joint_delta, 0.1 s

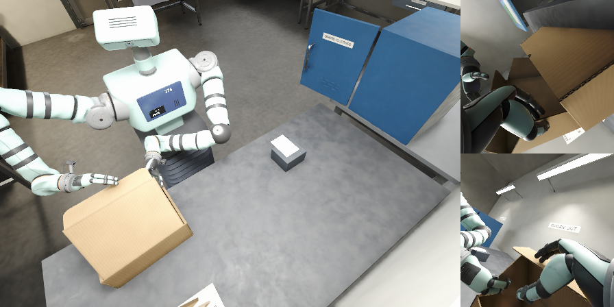R joints 11 134 -56 132 33 74 25, 295 -303 266, 23 72 -66, 61 42 67, 60, tips 13 3 105, 18 76 106, 3 76 105. L joints 73 -4 -94 105 17 -121 57, 342 -185 170, 98 14 -15, -16 98 -10, 11, tips 13 -26 103, 18 -49 105, 3 -50 104. Torso joints 295. Base. Camera 884 -138 925, -54 28 -79, 54 84 -7

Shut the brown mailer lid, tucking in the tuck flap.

R500500500500500500500499t500500500i500501500m500500500 L499501500502500499500511t500507502i500493501m500494501 B500500500
